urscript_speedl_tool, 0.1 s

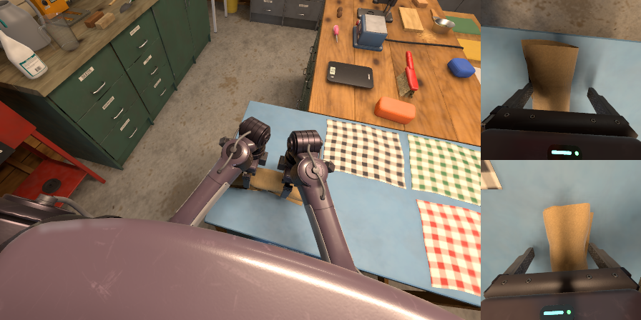R 159 606 287, 0 100 0, -28 0 -96, 109. L 37 608 324, 0 100 1, 28 -1 96, 109. Base. Camera 1517, 0 86 52, 100 0 0

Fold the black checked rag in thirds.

speedl(in_tool([0.002, 0.017, -0.092, 0.16, -0.05, 0.00]), a=5) # right
rq_move(2) # right
speedl(in_tool([0.002, -0.010, -0.089, -0.08, 0.02, -0.01]), a=5) # left
rq_move(2) # left
set_base([0.000, 0.000, 0.00])
